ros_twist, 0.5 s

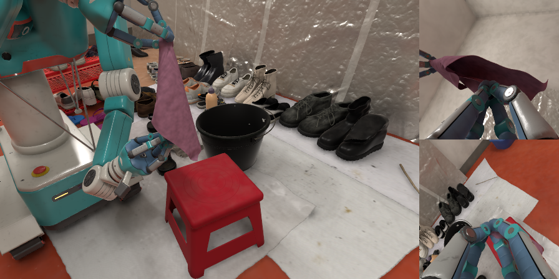R 555 186 642, 42 73 -54, -8 -56 -82, 0, tips 0 -3 124, 8 0 125, 0 9 126, -9 0 127. L 555 169 447, 54 57 61, 81 -16 -57, 0, tips 0 5 125, 5 0 127, 0 -8 128, -8 0 128. Camera 942 -55 740, -63 54 -56, 66 75 -2

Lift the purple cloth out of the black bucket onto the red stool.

right_twist: {linear: {x: 0.000, y: 0.000, z: 0.000}, angular: {x: 0.00, y: 0.00, z: 0.00}}
right_gripper: {position: 0.000}
right_thumb: {thumb_x: 0.000, thumb_y: 0.000, thumb_z: 0.000}
right_index: {index_x: 0.000, index_y: 0.000, index_z: 0.000}
right_middle: {middle_x: 0.000, middle_y: 0.000, middle_z: 0.000}
right_ring: {ring_x: 0.000, ring_y: 0.000, ring_z: 0.000}
left_twist: {linear: {x: 0.000, y: 0.000, z: 0.000}, angular: {x: 0.00, y: 0.00, z: 0.00}}
left_gripper: {position: 0.000}
left_thumb: {thumb_x: 0.000, thumb_y: 0.000, thumb_z: 0.000}
left_index: {index_x: 0.000, index_y: 0.000, index_z: 0.000}
left_middle: {middle_x: 0.000, middle_y: 0.000, middle_z: 0.000}
left_ring: {ring_x: 0.000, ring_y: 0.000, ring_z: 0.000}
